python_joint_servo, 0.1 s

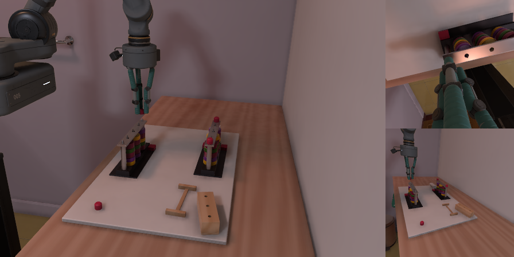R joints -69 54 24 127 -8 32 -23, 399 221 151, 0 0 -100, 49 -87 0, 16. Torso joints 891. Base. Camera 722 -754 504, -15 91 -38, 98 17 3
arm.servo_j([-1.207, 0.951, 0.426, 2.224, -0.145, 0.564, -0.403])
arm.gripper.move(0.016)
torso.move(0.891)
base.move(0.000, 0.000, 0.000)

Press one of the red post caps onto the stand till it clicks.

arm.servo_j([-1.206, 0.952, 0.439, 2.224, -0.133, 0.548, -0.408])
arm.gripper.move(0.000)
